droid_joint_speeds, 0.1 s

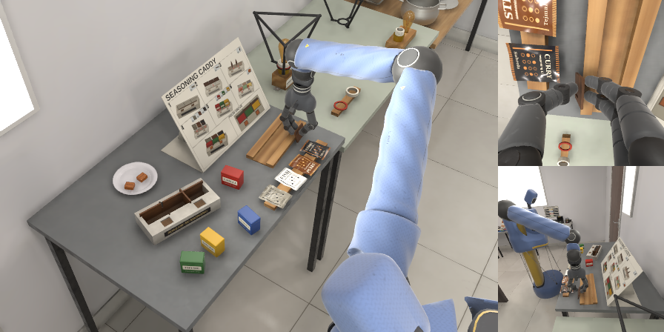R joints 24 115 -57 80 -63 27 90, 301 -1054 48, 0 0 -100, 94 -34 0, 10, tips 0 -17 175, 15 15 177, -15 17 177. Torso joints 608. Base. Camera 217 376 1333, 13 -68 -72, -98 -18 0

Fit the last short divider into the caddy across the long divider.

[-0.01, -0.01, 0.01, -0.01, -0.01, 0.00, -0.01, 0.91, 0.000, 0.000, 0.000, 0.000, 0.000, 0.000, 0.000, 0.000, 0.000, 0.000, 0.000, 0.000, 0.00]
